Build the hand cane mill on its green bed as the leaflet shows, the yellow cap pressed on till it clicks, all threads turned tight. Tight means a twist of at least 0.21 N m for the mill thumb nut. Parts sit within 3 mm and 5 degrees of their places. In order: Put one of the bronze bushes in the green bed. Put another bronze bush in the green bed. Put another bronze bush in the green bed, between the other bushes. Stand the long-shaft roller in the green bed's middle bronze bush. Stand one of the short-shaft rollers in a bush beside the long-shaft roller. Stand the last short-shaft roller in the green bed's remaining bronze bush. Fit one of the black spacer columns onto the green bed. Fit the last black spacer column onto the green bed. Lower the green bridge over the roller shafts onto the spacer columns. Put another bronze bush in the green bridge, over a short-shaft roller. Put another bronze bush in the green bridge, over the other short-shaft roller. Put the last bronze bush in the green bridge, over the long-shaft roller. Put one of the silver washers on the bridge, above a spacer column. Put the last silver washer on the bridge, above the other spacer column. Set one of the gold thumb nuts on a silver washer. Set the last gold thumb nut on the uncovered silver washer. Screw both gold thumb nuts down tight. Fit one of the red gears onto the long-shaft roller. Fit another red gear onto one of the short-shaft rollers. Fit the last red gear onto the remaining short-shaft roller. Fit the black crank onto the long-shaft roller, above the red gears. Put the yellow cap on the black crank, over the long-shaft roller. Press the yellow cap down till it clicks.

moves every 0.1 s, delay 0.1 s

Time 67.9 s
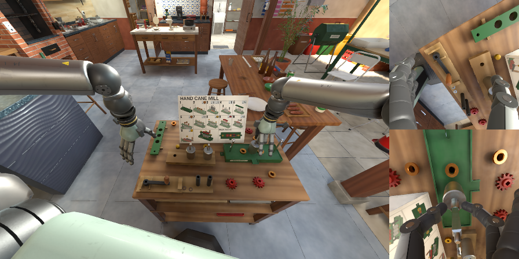C546 R587629359500600497498497400024t500479644i523601631m500520646r477599632e605531292 L444614334500600500554500584126t500576645i523426647m500426647r477426647e384518297

R496449497r500503497e493471494
R484456496501500500500t500498500i500501499m500502500r500502498
R464476496502502500500i500501499
R450494495502504500500
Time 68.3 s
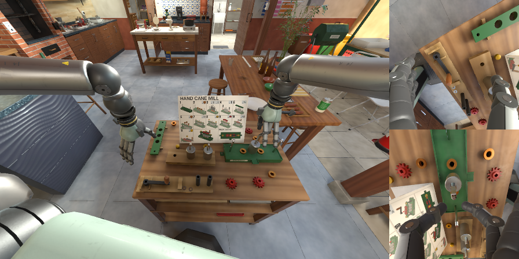C546 R582613359500600499497499400025t500478644i523602630m500521646r477602630e603522290 L444614334500600500554500584126t500576645i523426647m500426647r477426647e384519298

R445502495501504500500
R445506495500504500500
R445507494500504501500
R446506494500503501500
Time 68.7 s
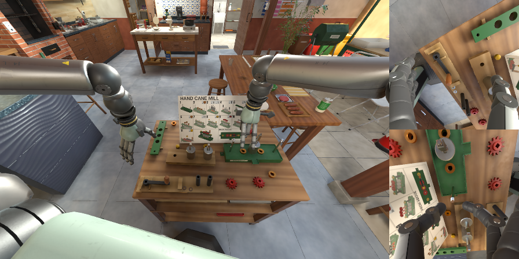C546 R555615357500600500490500400028t500477644i523603629m500522646r477602629e594523295 L444614334500600500554500584126t500576645i523426647m500426647r477426647e384518297

R447506494500503500500
R447507494500504500500e464504513
R445507495500504501500e460498510
R446506495500504501500e460500508
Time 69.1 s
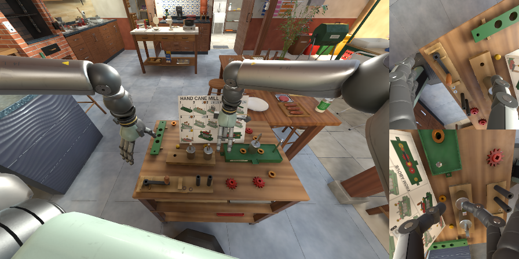C546 R532618355500600500485500401028t500477644i523603629m500522646r477602629e578524301 L444614334500600500554500584126t500576645i523426647m500426647r477426647e384518297

R446506494501503501500e458507509
R447507494500503500500e457511507
R447507494500504500500e454512505
R454509495
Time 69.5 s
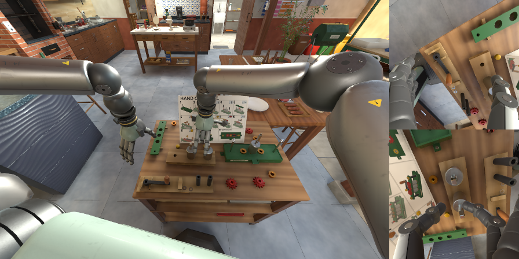C546 R508621353500600500479500402028t500477644i523603629m500522646r477602629e560528304 L444614334500600500554500584126t500576645i523426647m500426647r477426647e385518298

R467512496501502501500
R482511497
R495504498500501501500
R501500499
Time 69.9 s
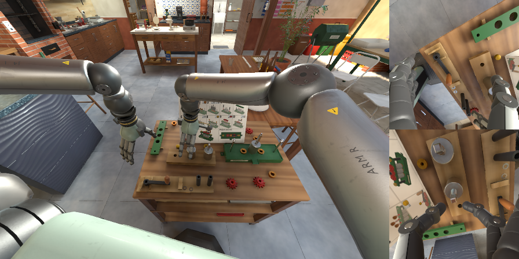C546 R498626353500600501477500403028t500477644i523603629m500522646r477602629e552531304 L444614334500600500554500584126t500576645i523426647m500426647r477426647e385518298

R502499499500500500500
hold
R501504499500501500500
R501513499500504500500
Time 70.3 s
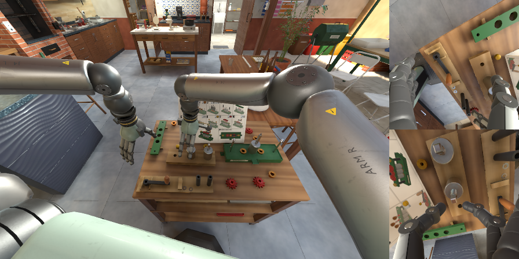C546 R498626353500600500476500403028t500477644i523603629m500522646r477602629e552532305 L444614334500600500554500584126t500576645i523426647m500426647r477426647e385518298

R502520499500504499500
R502522500
R501519499
R500514498
